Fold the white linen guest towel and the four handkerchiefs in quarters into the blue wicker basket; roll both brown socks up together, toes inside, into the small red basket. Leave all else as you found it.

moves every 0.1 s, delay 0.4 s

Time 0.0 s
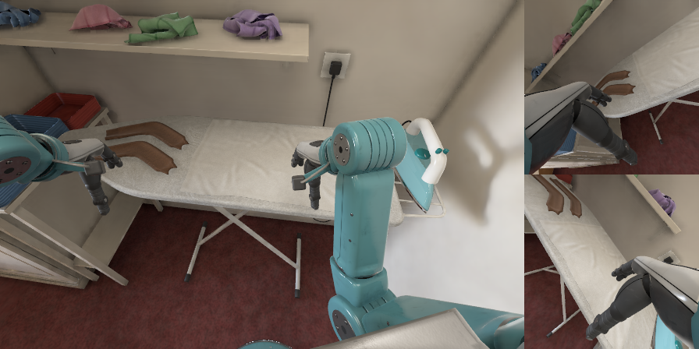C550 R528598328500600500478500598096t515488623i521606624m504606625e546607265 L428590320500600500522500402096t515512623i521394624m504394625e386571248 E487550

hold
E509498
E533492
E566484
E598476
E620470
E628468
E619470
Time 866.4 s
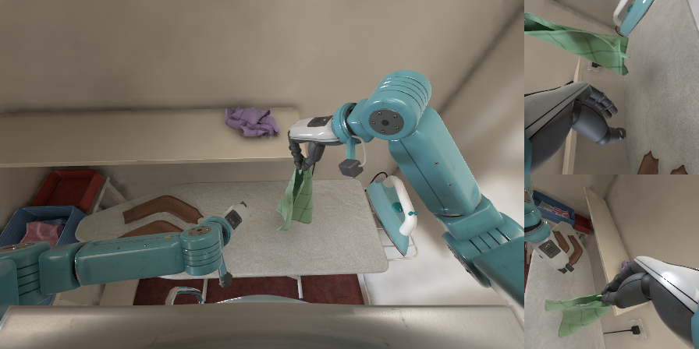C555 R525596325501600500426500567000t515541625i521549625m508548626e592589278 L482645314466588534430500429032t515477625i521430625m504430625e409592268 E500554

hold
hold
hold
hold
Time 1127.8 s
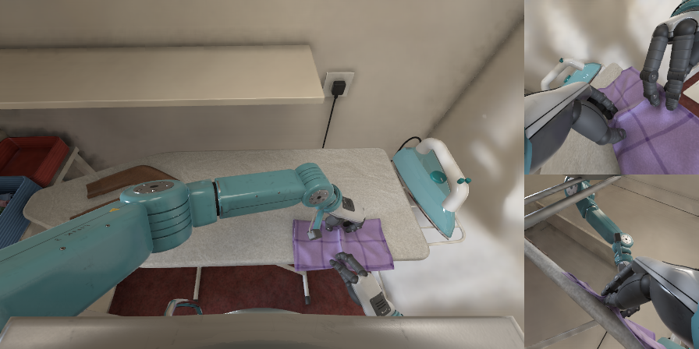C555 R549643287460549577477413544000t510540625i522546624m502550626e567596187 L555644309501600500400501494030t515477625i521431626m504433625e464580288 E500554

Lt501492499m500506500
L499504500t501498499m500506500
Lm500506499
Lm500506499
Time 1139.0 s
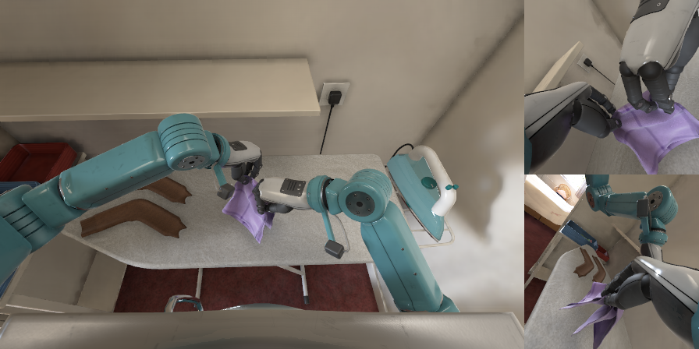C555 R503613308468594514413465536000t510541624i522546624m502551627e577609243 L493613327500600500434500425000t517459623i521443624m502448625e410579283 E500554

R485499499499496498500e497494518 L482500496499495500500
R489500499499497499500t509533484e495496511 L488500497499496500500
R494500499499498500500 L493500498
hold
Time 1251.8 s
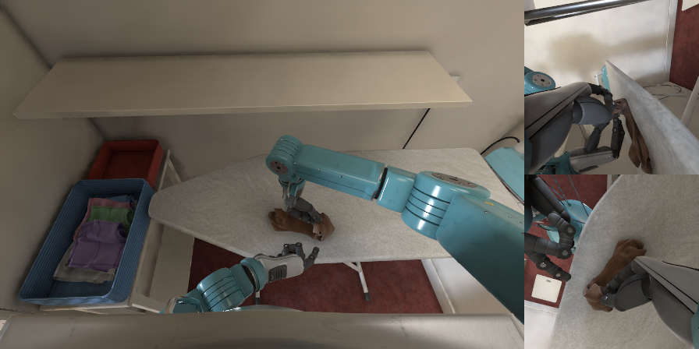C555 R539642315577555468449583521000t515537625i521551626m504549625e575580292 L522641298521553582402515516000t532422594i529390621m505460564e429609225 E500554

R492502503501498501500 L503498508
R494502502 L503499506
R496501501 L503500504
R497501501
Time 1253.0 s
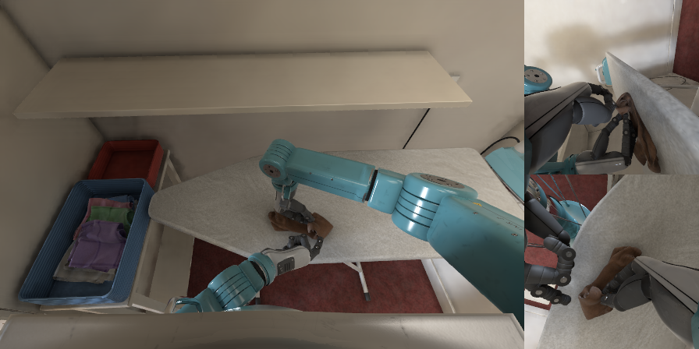C555 R535645316577558473446582520000t515537625i521551626m504549625e571581292 L525640303517550585402515511000t532422594i529390621m505460564e435610224 E500554

R503497499501501503500t500473499i499521498m500521499 L497500494
R503498499501501503500t500489499i499510498m500513499 L498500497
R503500499501501504500i500507499m500511500
R503500499501502505500i500506499m500510499
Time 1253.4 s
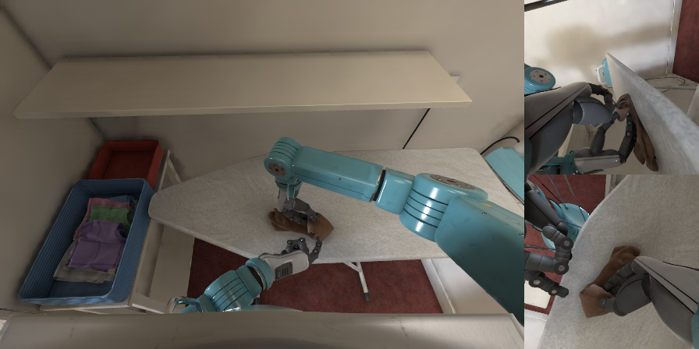C555 R536644316575561473443579521020t515531625i522565627m504567626e574581291 L523640301518550585402515511000t532422594i529390621m505460564e434609222 E500554

R503500499502502506500i500506500m500509500 L500500500
R503500498502502506500
R503500498502502506500
R503500498502503506500
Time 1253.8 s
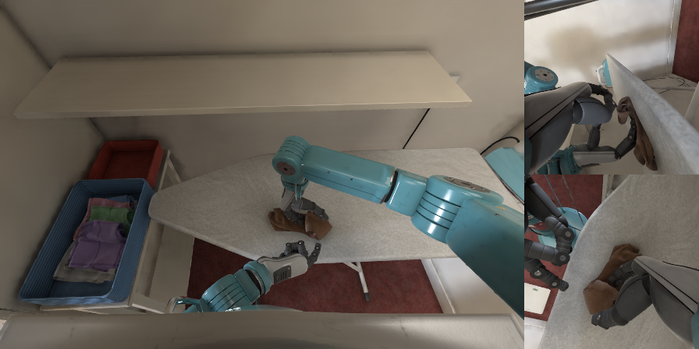C555 R537643315570566473439575524067t515505624i521587625m504586625e579581290 L523640299518550585402515511000t532422594i529390621m505460564e433609220 E500554

R503501498503503506500i501502500
R504501498503502507500m500502500
R505500498503502507500i501501500m500501501
R505500497503502507500m500500501
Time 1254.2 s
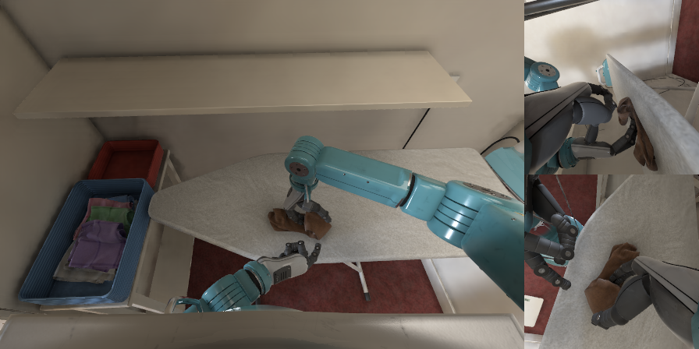C555 R538643315563573473433569528071t515505624i521590625m504591625e585581288 L523640299518550585402515511000t532422594i529390621m505460564e433609220 E500554

R505501497503503507500i500499500m500498501
R505500497503503507500i500498500m500497500
R506500497504502508500i499497500m500497500
R506501497505502509500m500497499
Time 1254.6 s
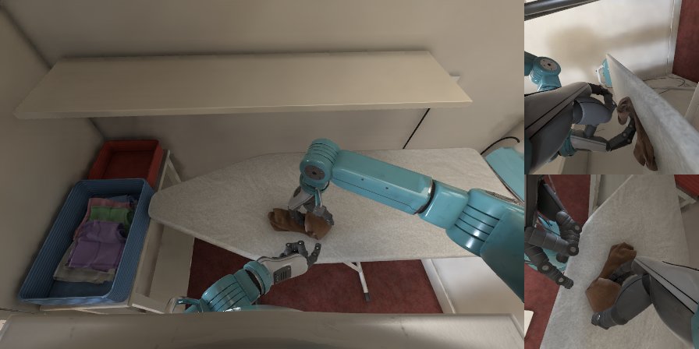C555 R540643314556579474428561533073t515505624i521591625m504593625e592582284 L523640299518550585402515511000t532422594i529390621m505460564e433609220 E500554

R506501496505502509500
R506501496505502509500
R505502496505502510500
R504503497505502510500
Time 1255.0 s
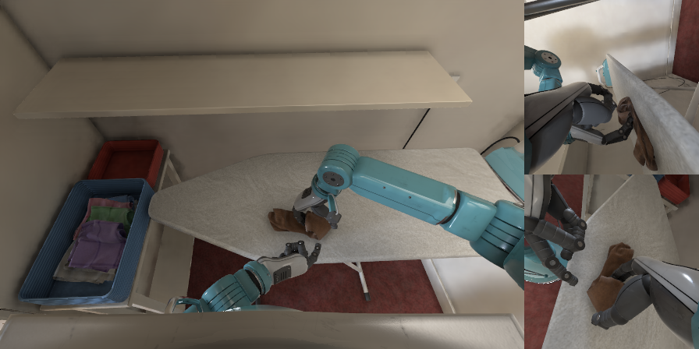C555 R542643313544587478422549540070t515505624i521589625m504590626e600582279 L523640299518550585402515511000t532422594i529390621m505460564e433609220 E500554

R504503497505502510500
R504503498506502510500
R504503498506501511500
R503504498506501511500
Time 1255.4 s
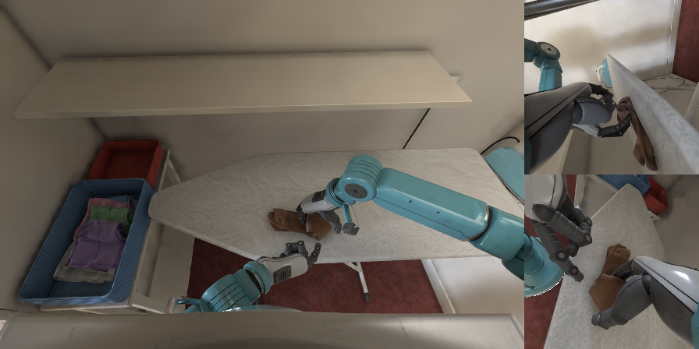C555 R543644311530594484418534546069t515505624i521588625m504589625e608582271 L523640299518550585402515511000t532422594i529390621m505460564e433609220 E500554

R503505498506501511500
R503505497506501511500
R503505498507501511500
R502505499506501510500
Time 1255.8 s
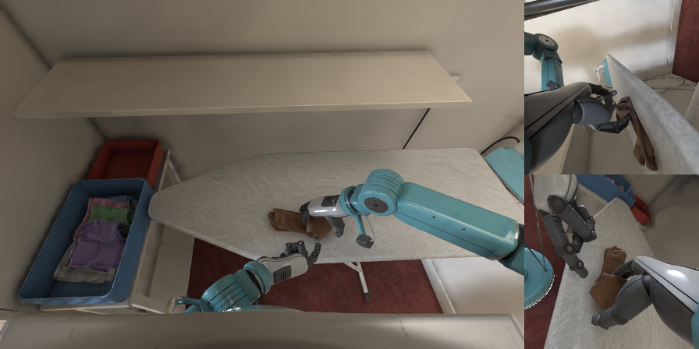C555 R544646311514599492415517550069t515505624i521588625m504589625e615581264 L523640299518550585402515511000t532422594i529390621m505460564e433609220 E500554

R501504499504501506500
hold
hold
hold
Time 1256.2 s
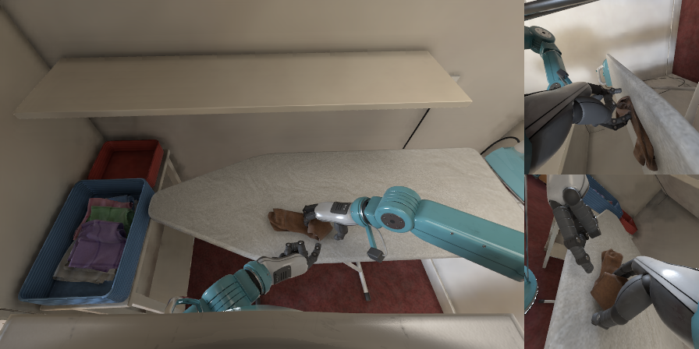C555 R545648310498600501414498552069t515505624i521588625m504589625e620580256 L523640299518550585402515511000t532422594i529390621m505460564e433609220 E500554

R501500500t500506500i500495500m500494500
R501501500500500501500t500511500i500489500m500489500
R501501499t500512500i500488500m500488500
R501501499500500501500t500505500i500494500m500494500
R501500499501500501500t500507500i500496500
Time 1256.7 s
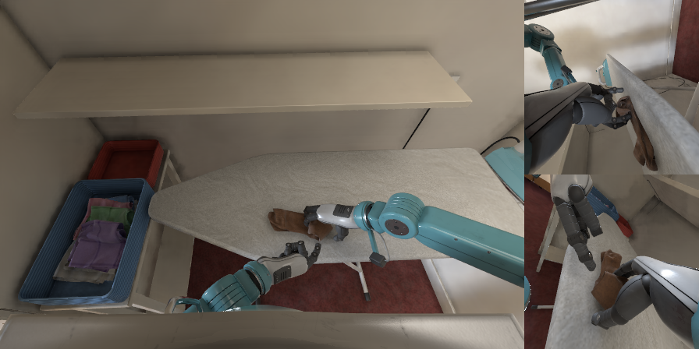C555 R545649310495600504415494552069t515505624i521588625m504589625e621580254 L523640299518550585402515511000t532422594i529390621m505460564e433609220 E500554

Rt499500500m500498500
R501500500500501501500t500503500i500497500m500497500
R501501500500501502500t500506499i500494499
R501501499501500501500t501518497i500488498m500494499
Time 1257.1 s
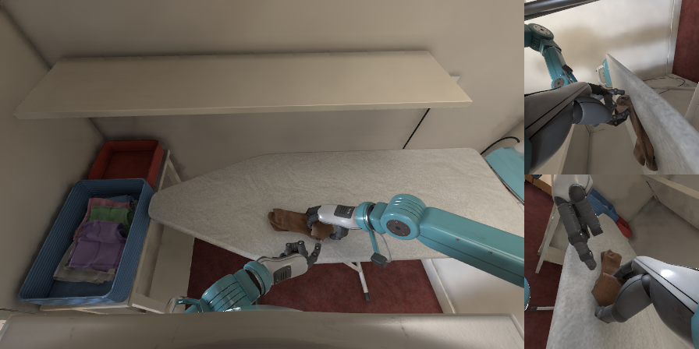C555 R545649310493600504415492552047t516515624i521577625m504577625e622579253 L523640299518550585402515511000t532422594i529390621m505460564e433609220 E500554

R501500498501500501500t502526494i500483496m500491498
R501500499t501517496i500489498
R501500500501500501500t500505499i500495500m500495500
R501500500t499496502i500500501
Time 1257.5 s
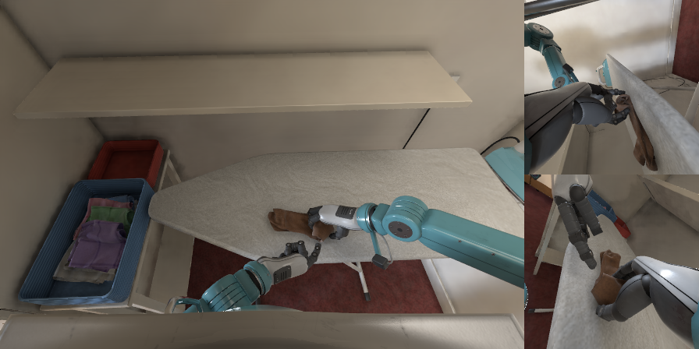C555 R546649310492600505416490553041t515519624i521574625m504575625e622579253 L523640299518550585402515511000t532422594i529390621m505460564e433609220 E500554

Rt499494502i500501501
Rt500495502m500499501
Rt500496502i500501501
Rt500497502i500501501
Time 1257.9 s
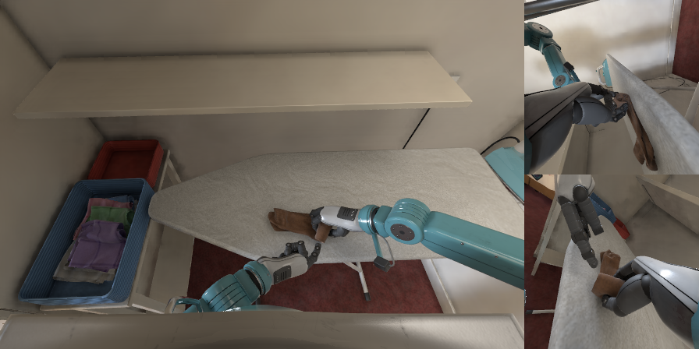C555 R546649309490599506416488553011t516538621i521561623m504566624e623578252 L523640299518550585402515511000t532422594i529390621m505460564e433609220 E500554

Rt500498501m500499500
hold
Rm500499500
R500500500499499500500
R500499500498498497500
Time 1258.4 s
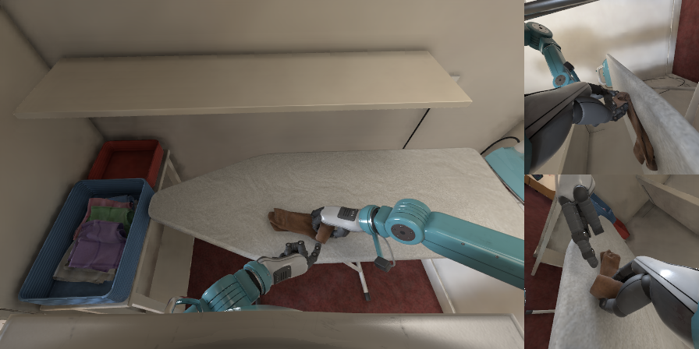C555 R546649309490599506416488553018t515530624i521562625m504565625e623578252 L523640299517550585402515511000t532422594i529390621m505460564e433609220 E500554

R500498501496497494500t500499500
R499498502496497492500
R500498503496497492500
R500498503495497493500
R499498503495497492500
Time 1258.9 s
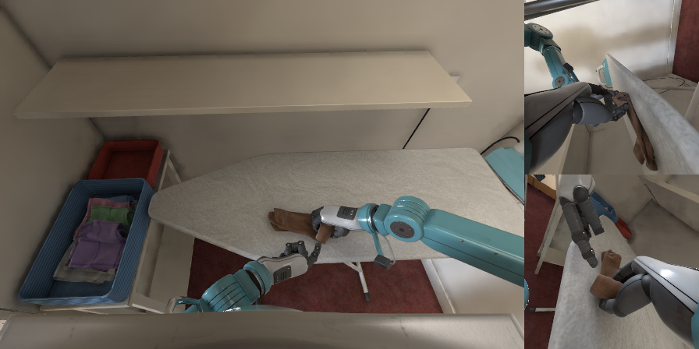C555 R546649309492600505415491551018t515530624i521563625m504564625e623578253 L523640299517550585402515511000t532422594i529390621m505460564e433609220 E500554

R498498503496496491500e492499516
R498498503496496492500
R498498503496497492500
R497497503496496491500
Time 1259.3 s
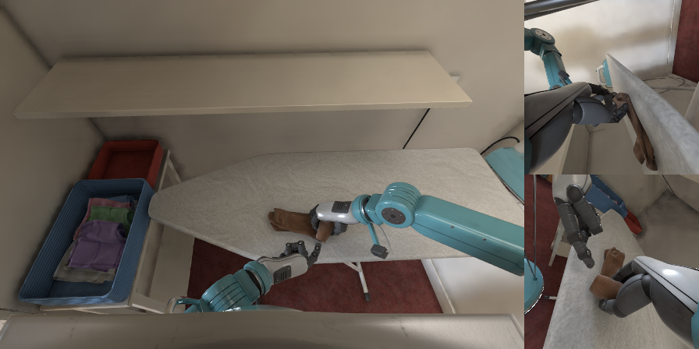C555 R547648310504600497412505547019t515529624i521563625m504564625e620579258 L523640299517550585402515511000t532422594i529390621m505460564e433609220 E500554

R496497503496496491500
R496498503496497492500
R498499502498498495500
hold
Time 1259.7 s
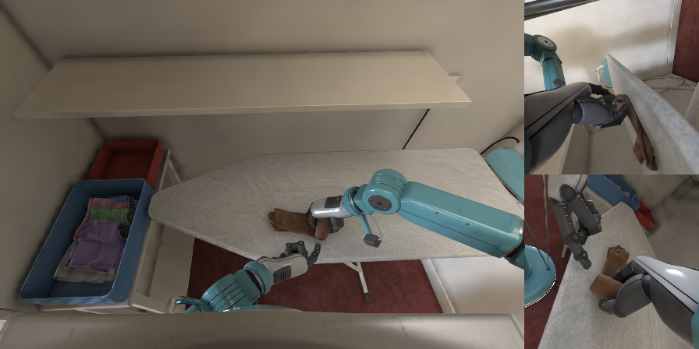C555 R546647311517598492411519541019t515529624i521563625m504564625e616579264 L523640299517550585402515511000t532422594i529390621m505460564e433609220 E500554

hold
hold
hold
R498500501500500502500t500499500i500501500m500501500
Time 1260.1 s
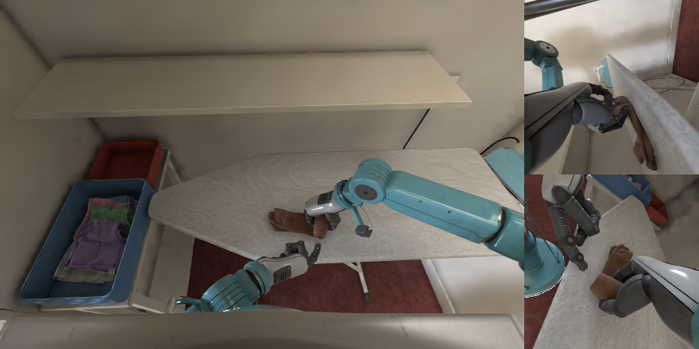C555 R545646312527596488412529537019t515529624i521563625m504564625e612580270 L523640299517550585402515511000t532422594i529390621m505460564e434609220 E500554

R497500501501500503500t500493501i500507501m500507501
R497499502502501504500t500484501i500517501m500516501
R497499502502501504500t500481500i500521500m500516500
R496499501502500504500t500485500m500515500
R496499501502500504500t500492499
R496499502501500504500
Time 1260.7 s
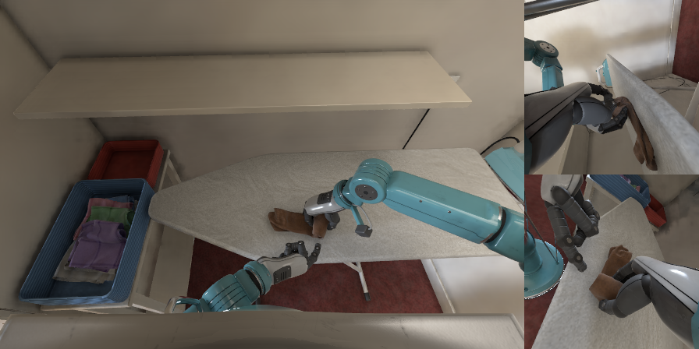C555 R545646312525596489411528537020t515529624i521563625m504565625e612580270 L523640299518550585402515511000t532422594i529390621m505460564e433609220 E500554

R497499502501499503500
R496498501501499503500t500499500
R496498501501499503500
R496498501501499503500
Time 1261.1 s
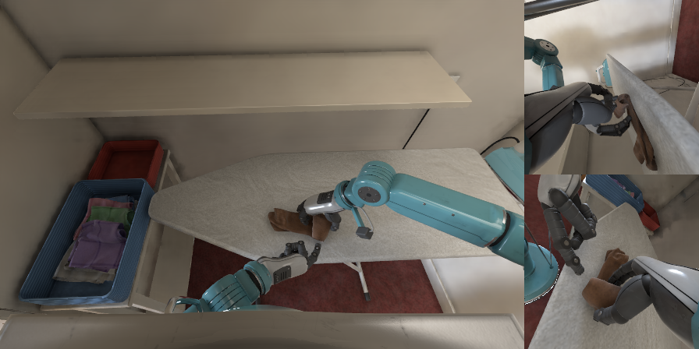C555 R543646313520598492410521538058t515510625i521584625m504583626e613580268 L523640299518550585402515511000t532422594i529390621m505460564e433609220 E500554

R496498501501499503500
R496498501
R496498502
R495497502501499500500
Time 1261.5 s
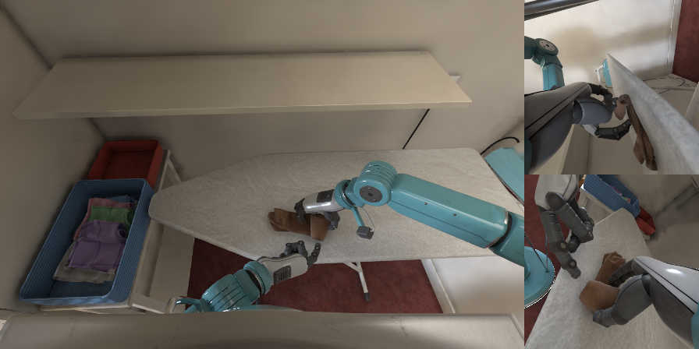C555 R541645314515599493409516537062t515508624i521585625m504586626e613580268 L523640299517550585402515511000t532422594i529390621m505460564e433609220 E500554

R495497502
R495498502500499501500
R495498502
R495499502
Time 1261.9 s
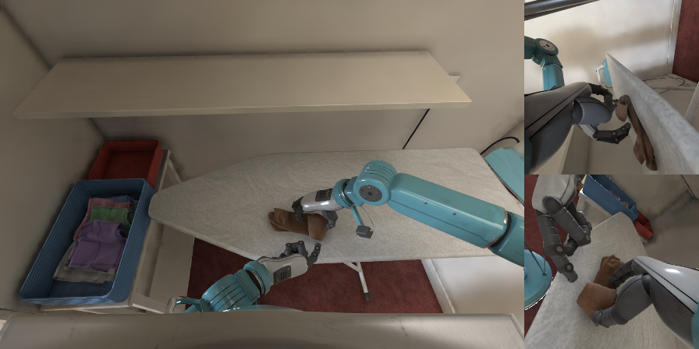C555 R539644315512599495408513537063t515508624i521585625m504586626e613580268 L523640299517550585402515511000t532422594i529390621m505460564e433609220 E500554

R495500502500499501500
R495500502
R495500502501499501500
R494500502
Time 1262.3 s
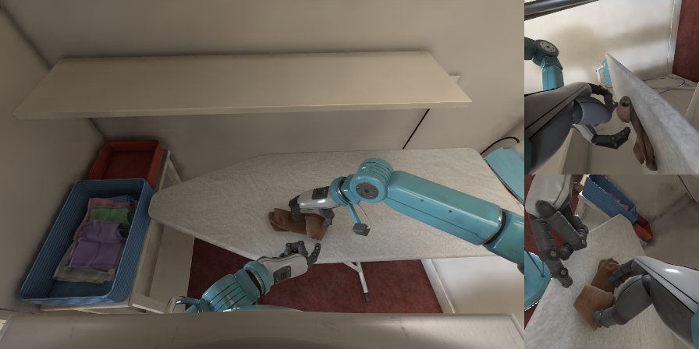C555 R537643315511599495407512535063t515508624i521585625m504586626e611581269 L523640299517550585402515511000t532422594i529390621m505460564e433609220 E500554

R495500502
R497500502
hold
hold
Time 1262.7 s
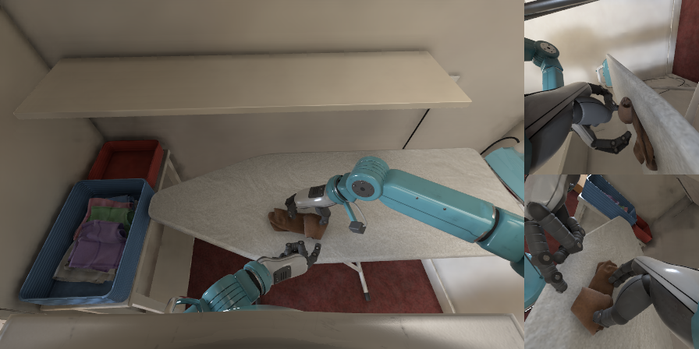C555 R535643316510599496407511534063t515508624i521585625m504586626e610581270 L523640299517550585402515511000t532422594i529390621m505460564e433609220 E500554

hold
R498500500501498502500 L496500500
R497500500501497504500 L492500500
R496500500501498504500 L491500499
R496500501502498504500 L493500499
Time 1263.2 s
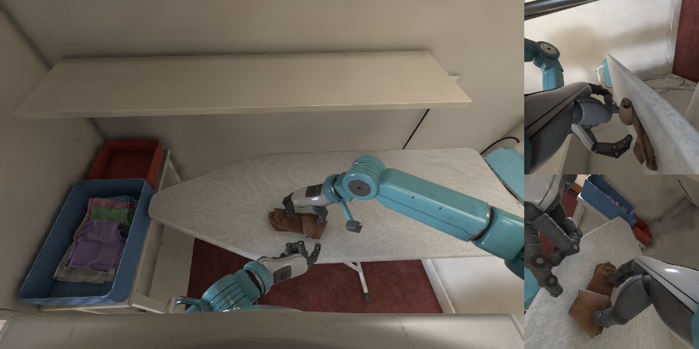C555 R533643317510599496407510534063t515508624i521585625m504586626e609582271 L523640299517550585402515511000t532422594i529390621m505460564e433609220 E500554

R495499501502497504500 L495500499501499500500
R495499501501497504500 L496500498501498500500
R493498502501498504500 L497500497500497500500
R493498502501498504500 L497500496500496500500
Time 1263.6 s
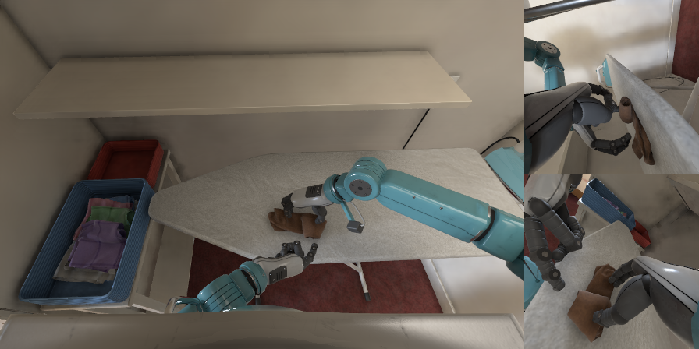C555 R532643317506600497405507532063t515508624i521585625m504586626e609582270 L521640299518550585402515511000t532422594i529390621m505460564e431609220 E500554

R493498502501498504500 L497500496500496500500
R493498502501498504500 L498500497500497500500
R493499501501498503500 L498500498500498500500
R494500501501498502500 L498500498500498500500
